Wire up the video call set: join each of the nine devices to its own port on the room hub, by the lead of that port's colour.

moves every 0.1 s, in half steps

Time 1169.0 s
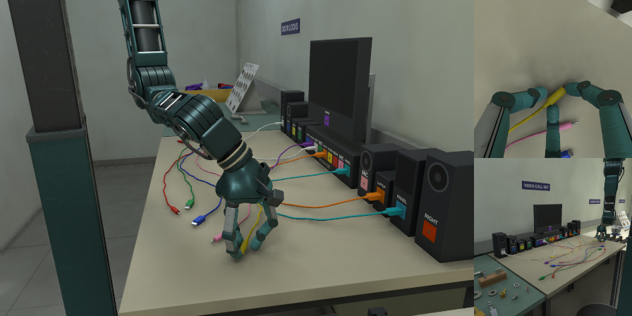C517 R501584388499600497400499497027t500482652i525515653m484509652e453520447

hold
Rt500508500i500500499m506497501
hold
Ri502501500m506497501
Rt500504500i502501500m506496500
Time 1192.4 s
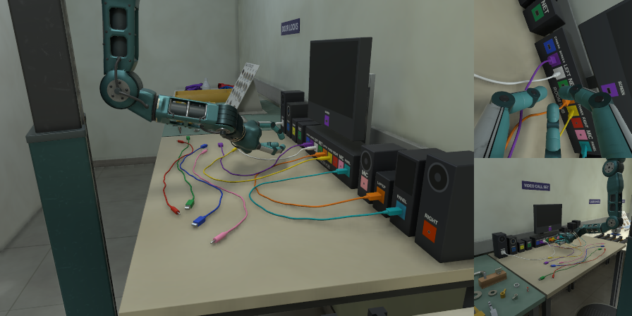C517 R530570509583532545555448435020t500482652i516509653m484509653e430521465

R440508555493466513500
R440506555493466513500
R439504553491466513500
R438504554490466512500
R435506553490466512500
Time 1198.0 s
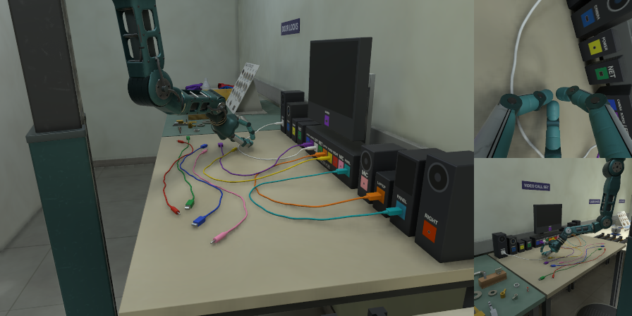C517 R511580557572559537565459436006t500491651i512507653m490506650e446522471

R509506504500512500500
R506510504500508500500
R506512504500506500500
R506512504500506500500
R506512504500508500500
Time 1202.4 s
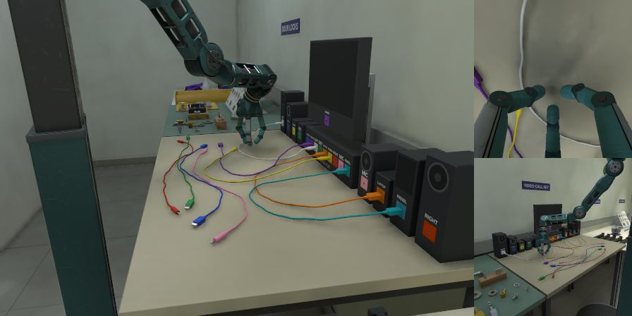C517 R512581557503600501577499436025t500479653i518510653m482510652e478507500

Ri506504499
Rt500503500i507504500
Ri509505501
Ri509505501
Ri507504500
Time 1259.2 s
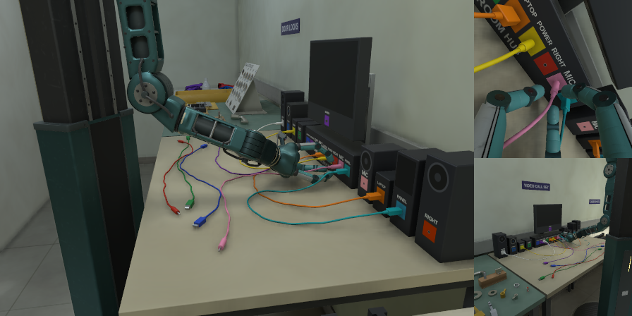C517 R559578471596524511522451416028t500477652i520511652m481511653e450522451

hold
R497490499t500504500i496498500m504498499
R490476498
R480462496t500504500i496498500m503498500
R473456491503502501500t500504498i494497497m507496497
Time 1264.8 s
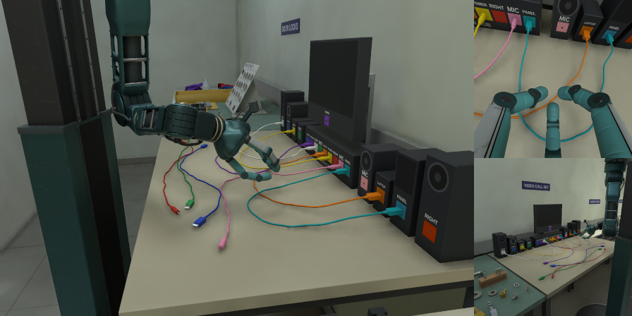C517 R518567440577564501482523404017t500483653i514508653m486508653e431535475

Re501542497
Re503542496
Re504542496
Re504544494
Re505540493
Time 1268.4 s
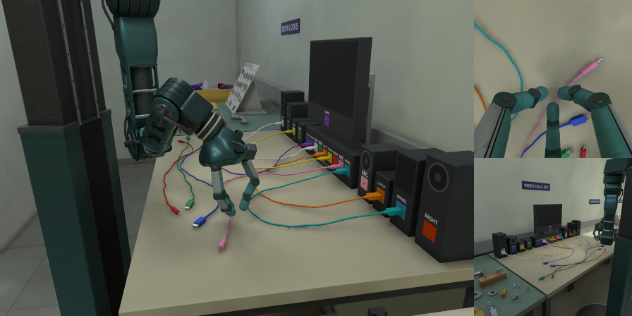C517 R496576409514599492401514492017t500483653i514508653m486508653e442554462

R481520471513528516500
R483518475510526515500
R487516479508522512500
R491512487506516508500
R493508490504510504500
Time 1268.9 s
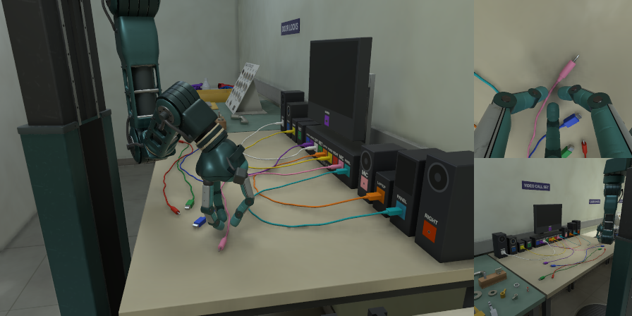C517 R492580403502600499401502514017t500483653i514508653m486508653e445555456

R496506496502506504500
hold
R500502500
hold
Ri506503499
hold
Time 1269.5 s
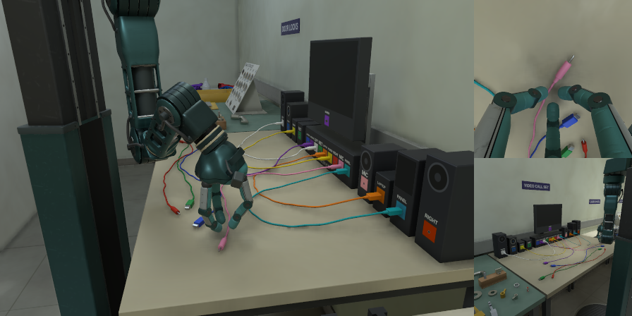C517 R491580402500600500401500517018t500483653i515509652m486508653e446554456

Ri506503499
Ri508504500
Ri509505501
Ri509505501
Ri509505501
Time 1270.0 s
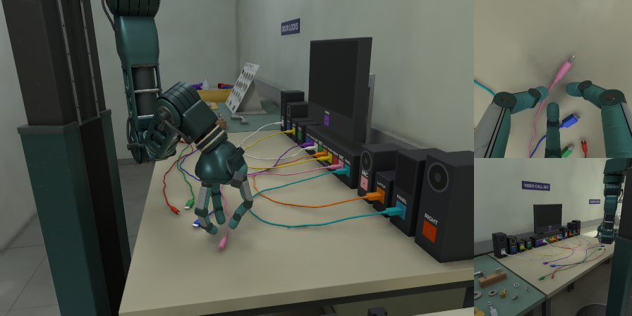C517 R491580402500600500401500517027t500483653i527516652m486508653e446554456

Ri508505500
hold
hold
hold
R500492500
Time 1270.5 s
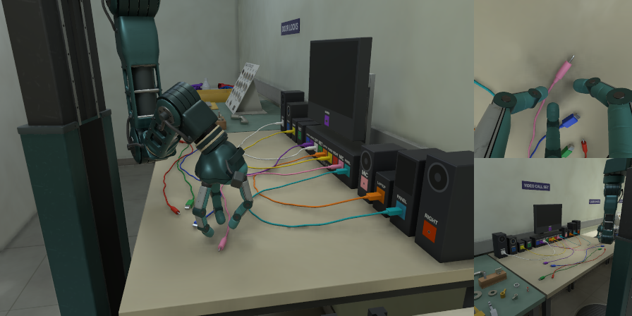C517 R491580402500600500401500517033t500483653i535520652m486508653e446554456

R498480496
R494474483
R486474467497502499500
R480470452497504499500
R476464443496504497500
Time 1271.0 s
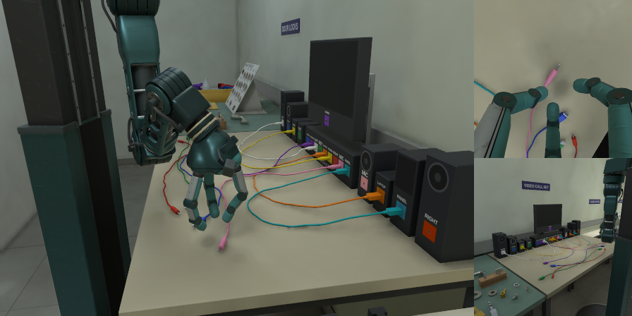C517 R488572395501600499402501518033t500483653i535520652m486508653e448554449

R475464441496504497500
R477466445496504500500
R479472454496504500500
R485478465
R490490480
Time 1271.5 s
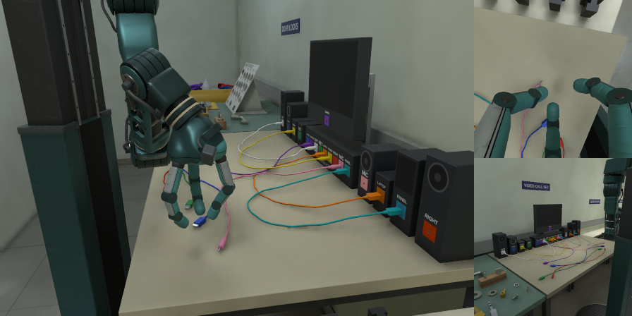C517 R483565383502600496402503521033t500483653i535520652m486508653e450552437

R496498493
hold
hold
hold
B498500508
B494500521
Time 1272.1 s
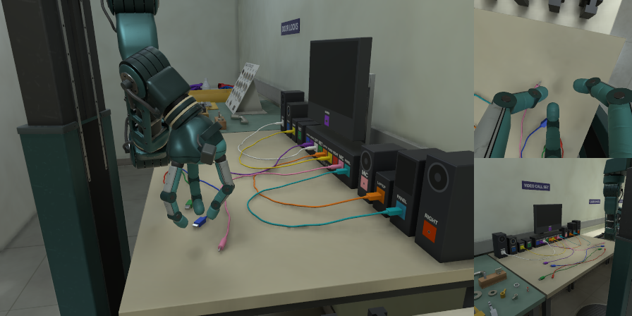C517 R483564382502600496402503520033t500483653i535520652m486508653e450551436

R501502502 B489500538
B484499551
B481499563
B479499570
B478498575
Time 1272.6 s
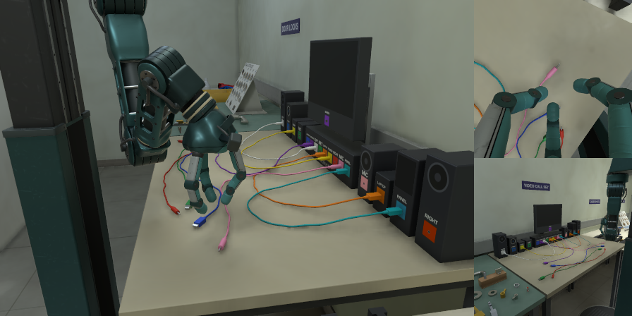C517 R488564395503600496400503502033t500483653i535520652m486508653e446551442

B477498577
R501502502 B478498574
B480499567
R500502500 B483499558
B486499547
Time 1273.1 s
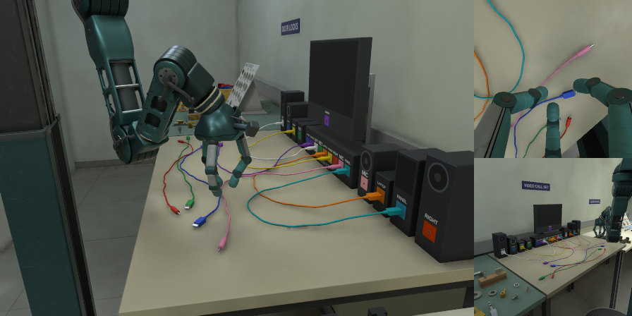C517 R492564415504600497403503475033t500483653i535520652m486508653e440551448

B490499533
R501502497 B494500516
hold
hold
hold
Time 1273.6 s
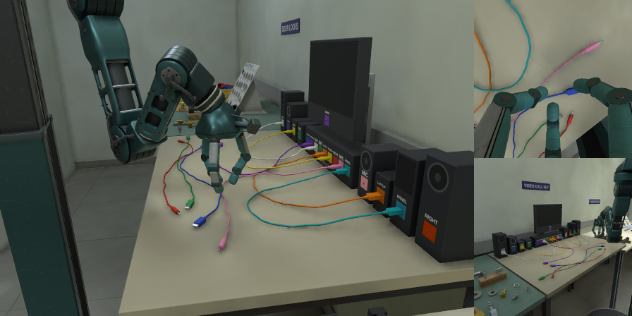C517 R492564418504600497404503471033t500483653i535520652m486508653e438551449

hold
hold
R499504498
R499510489
R499520476501500502500
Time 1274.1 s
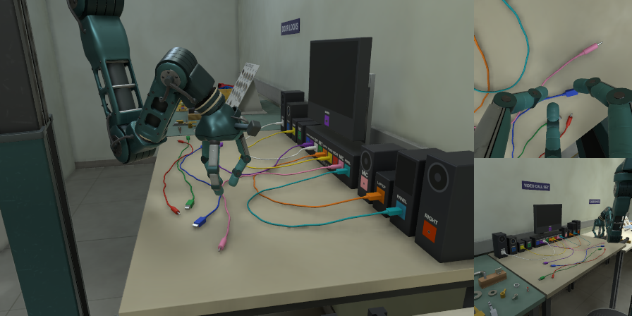C517 R492565417504600497404503471033t500483653i535520652m486508653e437551449

R499528462
R499536453502500504500
R497542445
R495544442502500504500
R497540445
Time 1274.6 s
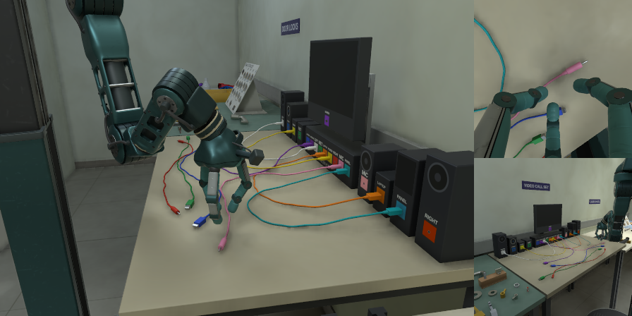C517 R491575403501600499404501471033t500483653i535520652m486508653e438550444

R499534453501500502500
R498526465
R499520476501500502500
R498512487
hold
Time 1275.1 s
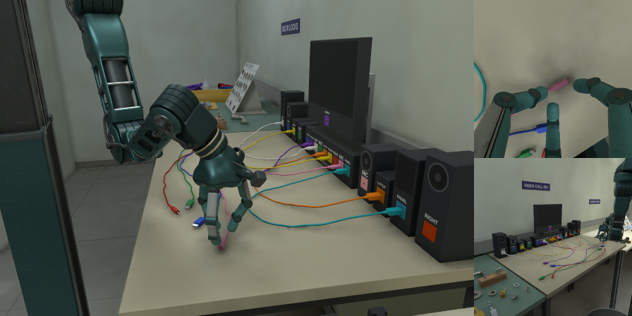C517 R491580396500600501404500471033t500483653i535520652m486508653e439549440

R500502500
hold
R501504502
R503512501498498501500
R504520500497496499500
R503520501
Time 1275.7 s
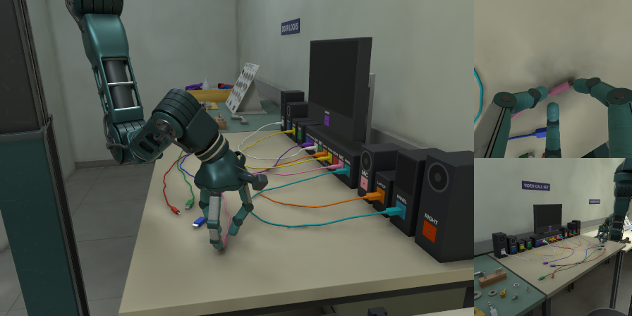C517 R491582396500600499405500469033t500483653i535520652m486508653e439549441

R501516502
R500512500
R500508500
R500506500i500500501
R500506500
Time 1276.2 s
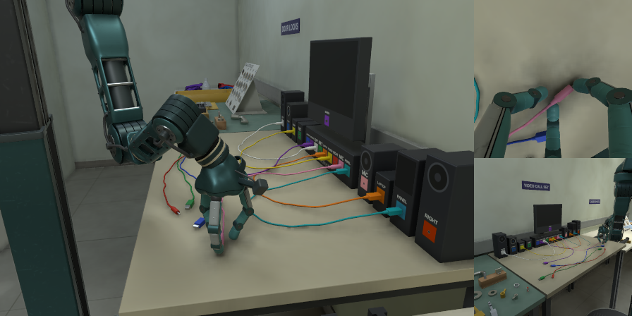C517 R492584396500600499405500469033t500483653i536521653m485508653e438549442

hold
Ri499499500
Ri498499500
Ri498499499
Rt500507500m506497500
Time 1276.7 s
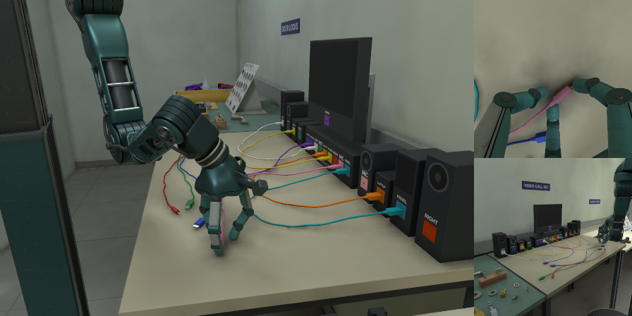C517 R491584396500600499405500469032t500483653i534520653m486508653e438549442

hold
Ri501500500m506496500
Ri502501500
Rt500503499m506496498
Rm508496497
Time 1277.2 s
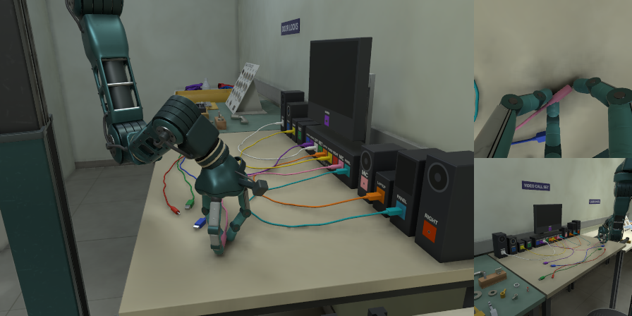C517 R491585396500600499405500469023t500490653i536521652m493504653e438549442

Rt500501499
Ri499499500m501499499
Rt500499500i498499501m499501500
Ri497498501m498501500
hold
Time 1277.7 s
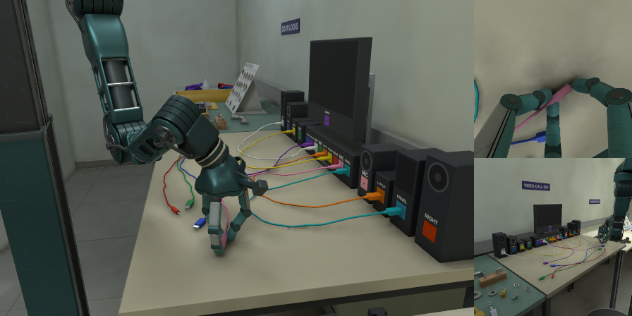C517 R491584396500600499405500469022t500489653i535520653m493504652e438549442

hold
Ri499499499m499500500
R501504502496500502500i500500498
R499502503490500503500
R500500504482500505500i502501498
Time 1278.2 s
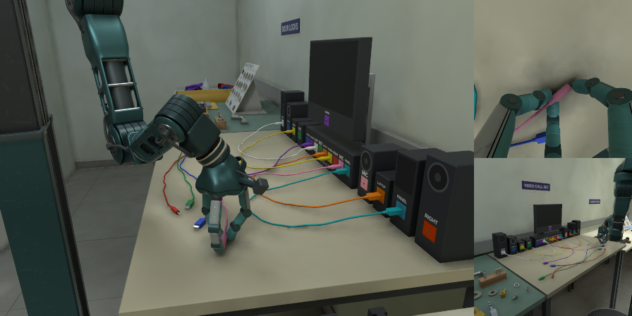C517 R491584396499600494405497469023t500489653i534520651m492504652e438550443

R500500504474500506500i502501500
R501502506468500507500i501501501
R503502505466500508500
R501502506466500508500
R501502506466500508500
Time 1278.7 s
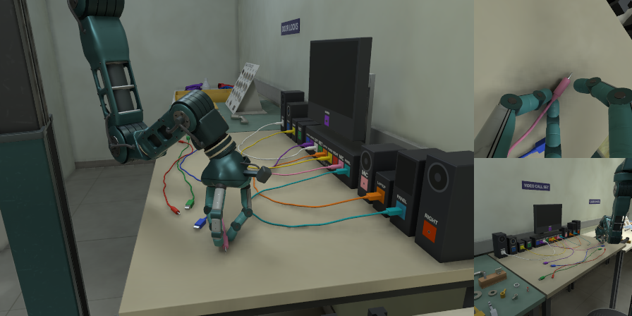C517 R491584397492594466406482472024t500489653i536521652m492504652e435552452

R501504506466500508500
R503504505465500506500
R501504506465500506500t500501500
R501504506466500508500
R500504504466500508500
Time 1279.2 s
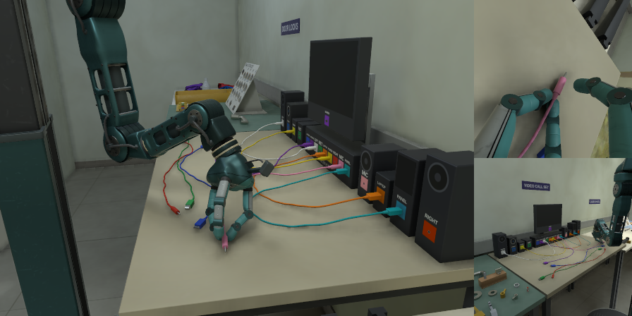C517 R492584398486578439407468480023t500490653i536521652m492504652e430554460

R502506504466500508500
R501506506466500508500
R501506506466500508500
R500506504468500507500
R502504504471498505500
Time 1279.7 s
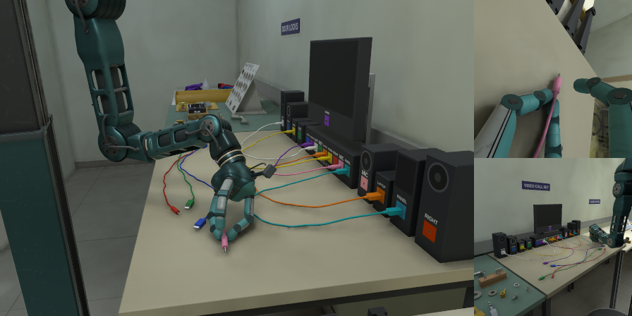C517 R492584398481555419410457492023t500490653i536521652m492505652e425554464

R502502504479498504500
R501504502490500503500
R500504500496500502500
hold
hold
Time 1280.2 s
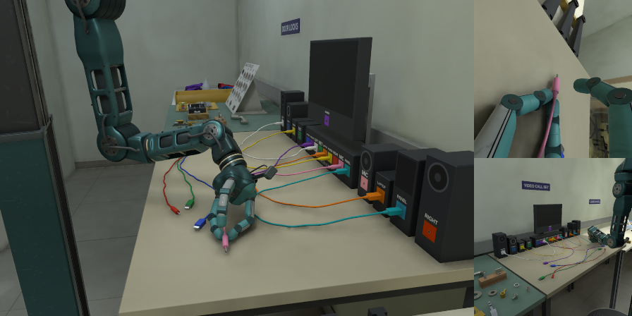C517 R492584398481549415411455494023t500490653i536521652m492505652e424554465

R497502499500488500500
R496502500500474500500
R494502501500466500500
R494502501500468500500
R497502499500480500500
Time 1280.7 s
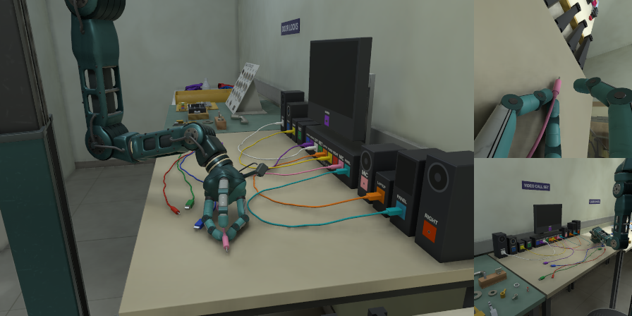C517 R491584398501549413414455474023t500490653i536521652m492505652e416554467

hold
hold
hold
hold
Rt500502500i494497502m502499499
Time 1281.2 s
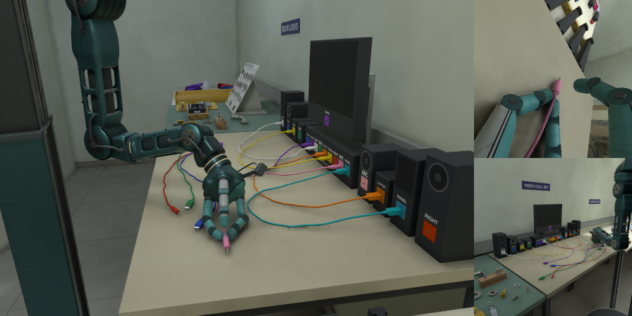C517 R492584398502549413415455473023t500490653i536521652m492505652e415554468

hold
Ri495497502
R500502500i494497502
Ri494497501
Rt500501499i494497501
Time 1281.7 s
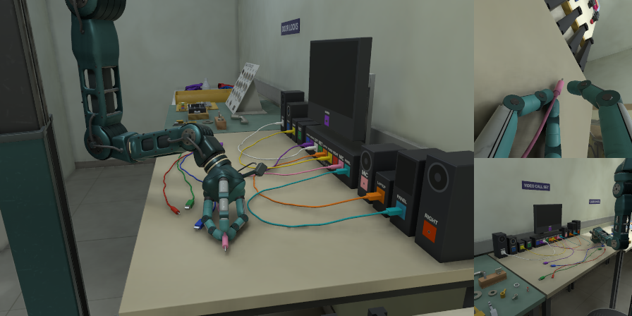C517 R492584398502549413415455473016t500491653i528516655m493504652e415554468

Ri494496501
Rt500502498i493496500
Rt500501499i492495499
Ri491495498
Rt500499501i491495498
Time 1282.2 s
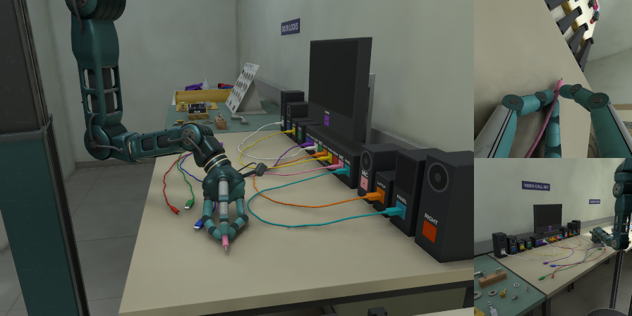C517 R492584398502549413415455473006t500492652i516509655m493504652e415554468

Ri491495498
Ri493496498
Ri491495497m502499499
Rt500501500i490494496m503498498
Rt500502500i491495496m504497498
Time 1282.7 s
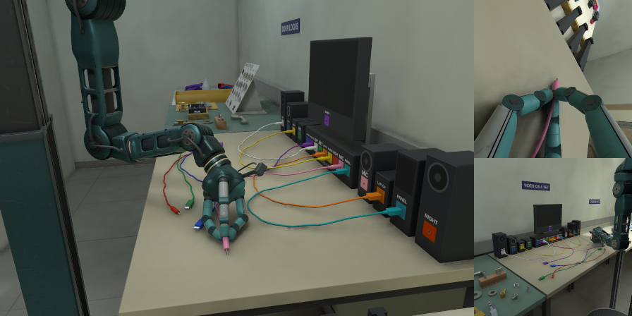C517 R492584398502549413415455473003t500491653i510506654m493504652e415554468

Rt500503499m506497497
R500500500t500504498m507496496
R500492500t500505498m508495495
R500486500
R500482500
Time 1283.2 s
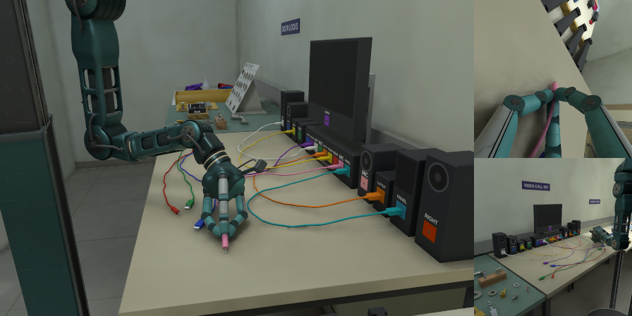C517 R492582398502549413415455473002t500491653i510506654m493504652e415554468

R500482500
R500482500
R500486500
hold
hold
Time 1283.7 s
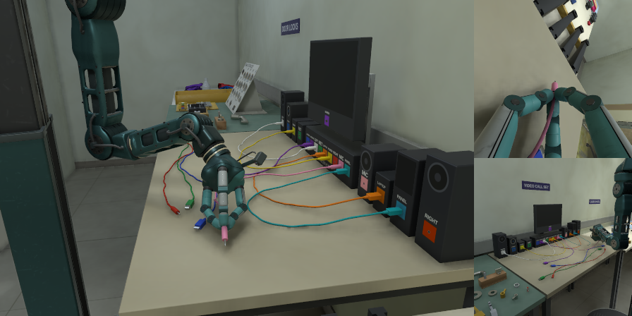C517 R492578398502549413415455473002t500491653i510506654m493504652e415554468

R500502500
hold
R500494500
R500482500
R503468501499498498500
R506460504499496498500
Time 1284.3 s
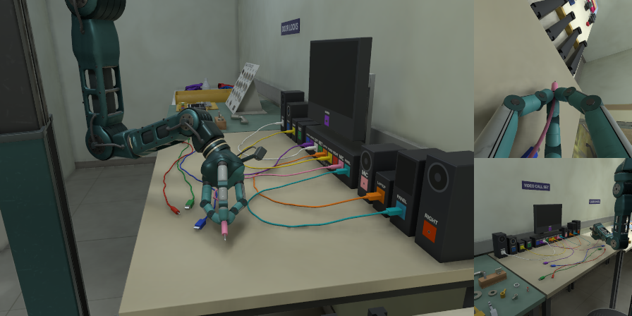C517 R492574398502549413415455473002t500491653i510506654m493504652e416554467

R515464508499488498500
R528480515498476496500
R538494521496468496500
R542500526496464496500
R544500529496462496500
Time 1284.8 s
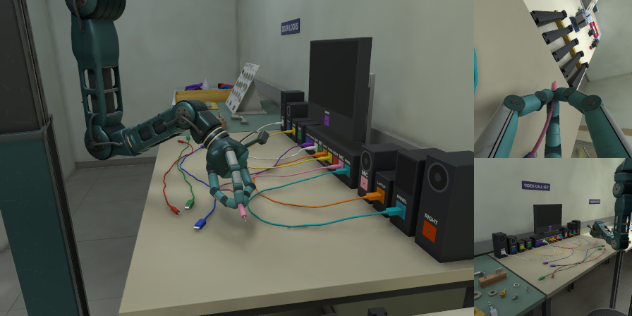C517 R499569402520547414420457458002t500491653i510506654m493504652e415554468

R543500528497462495500
R545498527496462493500
R545498527496462493500
R546500528495464494500
R546500528495464494500
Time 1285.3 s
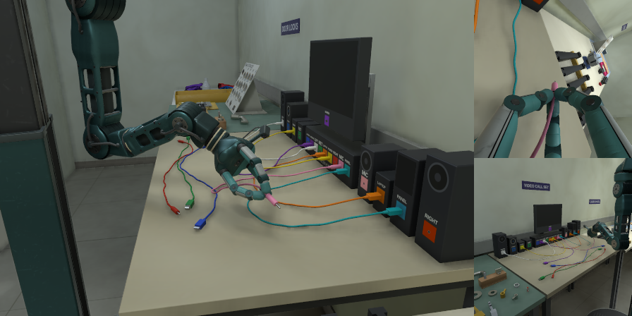C517 R513568411553541426438459433002t500491653i510506654m493504652e414554469

R546502528495462494500
R546502528495462494500
R547502530495462494500
R548502529494462492500
R547502530494462492500
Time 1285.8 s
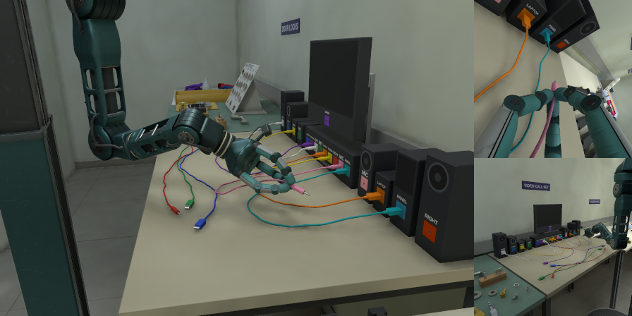C517 R526568419577534446461458418002t500491653i510506654m493504652e418554467

R546500528494462492500
R543500528495464494500
R543500528496464493500
R542500526495462491500
R544502525495462491500
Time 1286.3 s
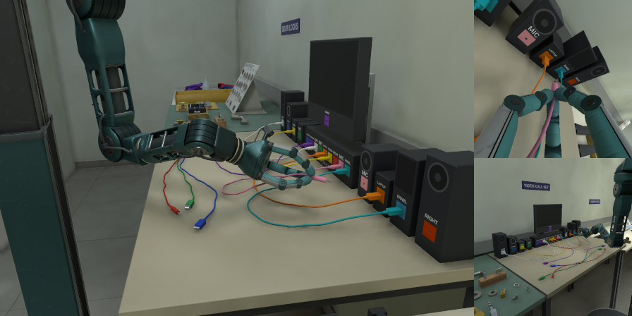C517 R536567427592527470484456412002t500491653i510506654m493504652e427554462

R544506525494462492500
R545510527494464492500
R542512526495466494500
R538512526495468494500
R533514521496474496500
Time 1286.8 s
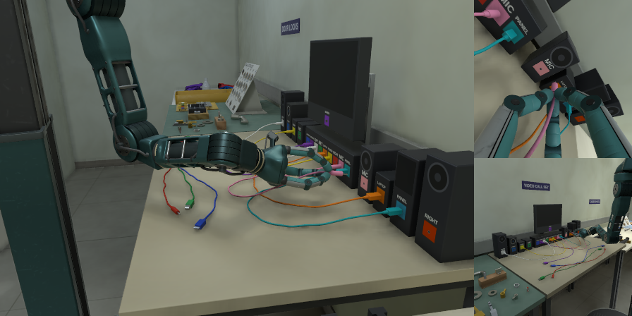C517 R549568435598518503511451413002t500491653i510506654m493504652e439552454

R529522517496484497500
R526528512499492498500
R523534506500496500500
R524530503
R521524503
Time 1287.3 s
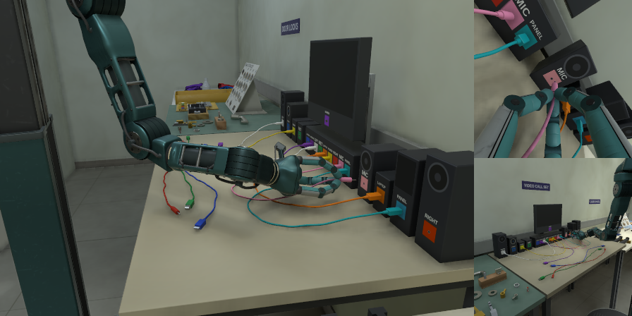C517 R556575438598517511518450415002t500491653i510506654m493504652e446549450

R516516501
hold
hold
hold
R503502501
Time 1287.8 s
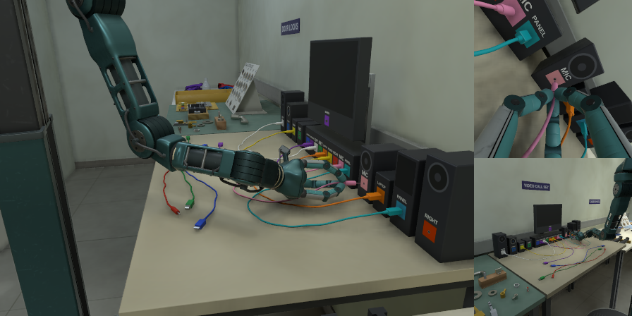C517 R558577438598517511518450415002t500491653i510506654m493504652e448549450

R506502504
R508502503
R508504503
R507504501
R506502499
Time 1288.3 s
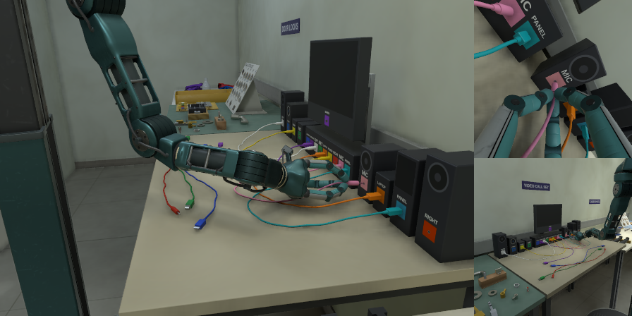C517 R560577439598517511518450415002t500491653i510506654m493504652e450548449

R504502498
R504504498
R504502500
R507500501
hold
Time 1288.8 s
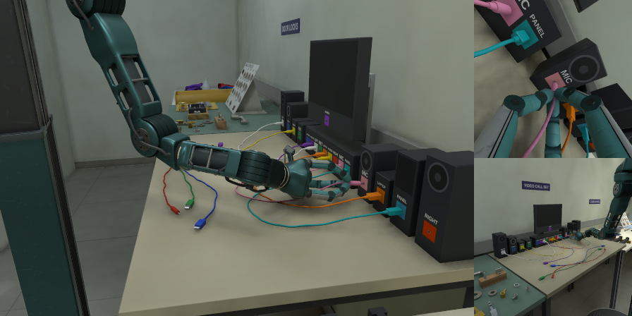C517 R561577439598517511518450415001t500491653i510506654m493504652e451547449

hold
hold
R504506500t500500499m502499499
R507506501t500501498m503498499
R510506502t500501497m504498498
R511506504t500503497m505497497
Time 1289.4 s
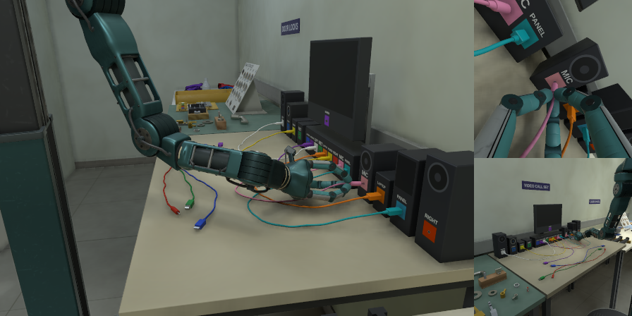C517 R561577439598517511518450415002t500490652i509505654m493504652e452547449

R511506504t500505498m507496496
R513506503t500507499m508495495
R512504501
R512502501
R514502502t500502499m503498499
